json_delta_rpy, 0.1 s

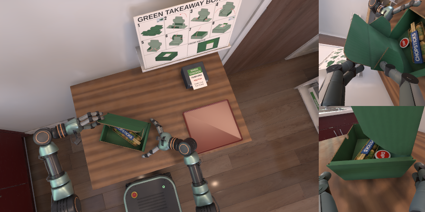R 506 -112 39, 41 75 -52, 88 -48 0, 126, tips 0 -96 131, 12 95 133, -12 94 133. L 625 62 213, 11 -96 -27, -20 24 -95, 36, tips 0 27 145, 12 -26 147, -12 -25 147. Base. Camera 423 -159 1147, 20 -5 -98, -25 -97 0

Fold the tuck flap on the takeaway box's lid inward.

{"right": {"position": {"x": 1.0, "y": 3.3, "z": 0.0}, "rotation": {"roll": 0.0, "pitch": 0.0, "yaw": -0.4}, "thumb": {"thumb_x": 0.0, "thumb_y": 2.2, "thumb_z": 1.1}, "index": {"index_x": 0.0, "index_y": -1.5, "index_z": 0.9}, "middle": {"middle_x": 0.0, "middle_y": -2.0, "middle_z": 0.9}}, "left": {"grip": 0.17}}
